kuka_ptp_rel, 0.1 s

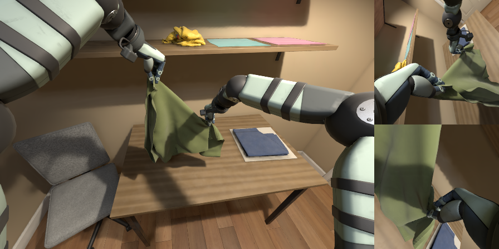R joints 135 21 48 82 47 -15 -34, 621 -144 1141, 0 0 -100, 99 17 0, 0, tips 14 30 105, 18 43 106, 4 39 105, -10 38 103. L joints 147 3 52 46 53 -56 -84, 580 58 1355, 22 14 -96, -57 82 -1, 0, tips 11 -31 105, 18 -41 105, 3 -41 106, -11 -41 103. Torso joints 768. Base. Head -5 38. Camera 142 -8 1514, 78 -7 -62, -8 -100 0

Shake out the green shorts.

; hold
